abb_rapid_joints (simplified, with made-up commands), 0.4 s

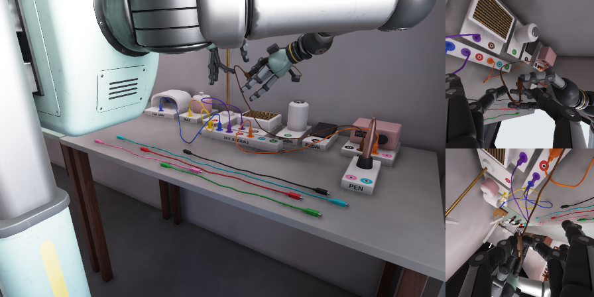R joints 95 52 -99 92 -32 43 -66, 597 -89 1036, 1 87 -48, -77 -31 -56, 6, tips 0 -13 144, 23 78 145, 0 11 146, -23 78 145. L joints 114 31 -103 107 -45 5 -75, 582 -46 1074, 33 -56 -76, 24 -73 64, 40, tips 0 30 145, 23 -100 132, 0 -28 147, -23 -102 129. Torso joints 691. Base. Camera -255 -529 1180, 77 50 -39, 54 -84 -1
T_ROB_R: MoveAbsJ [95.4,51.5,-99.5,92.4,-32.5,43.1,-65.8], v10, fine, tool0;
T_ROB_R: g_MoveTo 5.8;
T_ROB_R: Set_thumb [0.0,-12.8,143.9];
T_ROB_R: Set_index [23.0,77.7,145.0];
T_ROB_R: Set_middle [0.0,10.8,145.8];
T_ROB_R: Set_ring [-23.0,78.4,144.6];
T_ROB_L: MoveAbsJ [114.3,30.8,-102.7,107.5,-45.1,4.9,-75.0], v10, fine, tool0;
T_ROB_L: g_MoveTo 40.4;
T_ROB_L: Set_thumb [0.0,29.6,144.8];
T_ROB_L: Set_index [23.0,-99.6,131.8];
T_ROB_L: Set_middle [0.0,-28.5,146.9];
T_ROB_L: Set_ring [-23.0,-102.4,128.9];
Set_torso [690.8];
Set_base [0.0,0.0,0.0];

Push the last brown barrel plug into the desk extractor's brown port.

T_ROB_R: MoveAbsJ [95.4,51.5,-99.5,92.4,-32.5,43.0,-65.8], v10, fine, tool0;
T_ROB_R: g_MoveTo 0.0;
T_ROB_R: Set_thumb [0.0,0.0,138.8];
T_ROB_R: Set_index [23.0,78.3,144.9];
T_ROB_R: Set_middle [0.0,-9.0,135.9];
T_ROB_R: Set_ring [-23.0,78.9,144.1];
T_ROB_L: g_MoveTo 39.6;
T_ROB_L: Set_thumb [0.0,30.4,144.6];
T_ROB_L: Set_index [23.0,-103.6,128.0];
T_ROB_L: Set_middle [0.0,-27.4,146.8];
T_ROB_L: Set_ring [-23.0,-102.4,128.8];
Set_base [0.2,0.0,0.0];
